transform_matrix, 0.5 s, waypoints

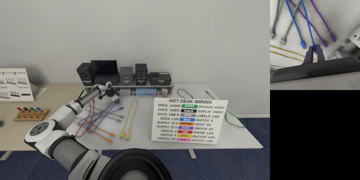R 752 154 54, 14 -20 -97, 82 57 0, 13. Base. Head 0 43. Camera 253 0 660, 73 0 -68, 0 -100 0
matrix: -0.548 0.825 0.139 0.752 0.800 0.566 -0.201 0.154 -0.245 0.001 -0.970 0.054; gripper: 0.013
base: 0.000 0.000 0.000
head: -0.001 0.751

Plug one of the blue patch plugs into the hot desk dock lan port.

matrix: -0.883 0.413 0.222 0.792 0.401 0.911 -0.101 0.213 -0.244 0.000 -0.970 0.104; gripper: 0.000
